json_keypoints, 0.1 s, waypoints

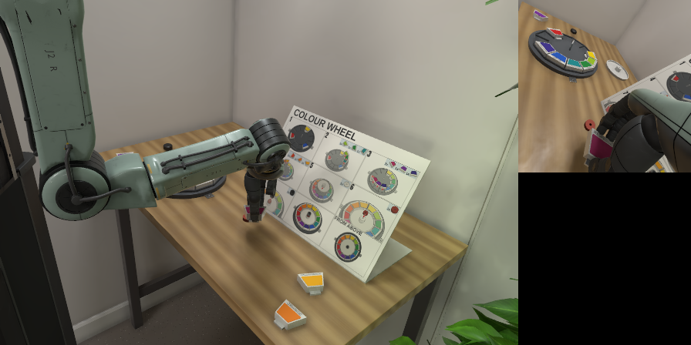R 370 237 85, 0 -2 -100, 10 100 -2, 35, tips 20 26 149, 31 80 150, 8 80 150, -14 51 67. Base. Camera 308 -566 615, 7 88 -47, 100 -5 5
{"arm": {"points": [370.7, 239.2, 204.6, 367.6, 209.6, 85.2, 373.0, 264.2, 84.1], "thumb": [19.6, 26.3, 148.6], "index": [31.0, 80.1, 150.0], "middle": [8.2, 80.5, 149.7], "ring": [-13.8, 51.5, 67.3]}, "base": [0.0, 0.0, 0.000]}

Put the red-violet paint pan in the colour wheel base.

{"arm": {"points": [267.9, 329.2, 203.9, 274.8, 316.4, 83.1, 254.2, 351.5, 85.1], "thumb": [20.5, 42.1, 145.8], "index": [29.9, 71.8, 147.9], "middle": [7.9, 73.1, 147.4], "ring": [-13.7, 50.7, 67.9]}}
